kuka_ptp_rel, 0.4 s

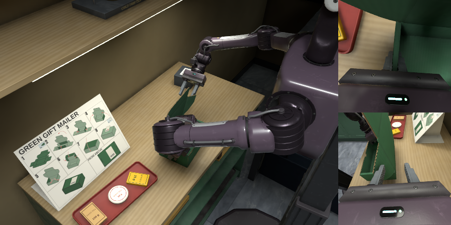R joints 61 46 -76 58 -63 45 11, 550 -198 179, 0 86 -52, 100 0 0, 49. L joints 74 20 -121 89 -41 -38 -26, 485 64 33, 42 -1 -91, 0 -100 1, 9. Torso joints 875. Base. Camera 64 793 1076, 37 -63 -68, -87 -50 -1

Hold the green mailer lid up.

R: PTP_REL {A1 -3.49, A2 0.72, A3 4.99, A4 7.80, A5 2.59, A6 -5.65, A7 5.70}
R: GRIP(49.6)
L: PTP_REL {A1 -0.03, A2 -0.12, A3 0.04, A4 -0.12, A5 -0.11, A6 0.03, A7 0.05}
L: GRIP(4.8)
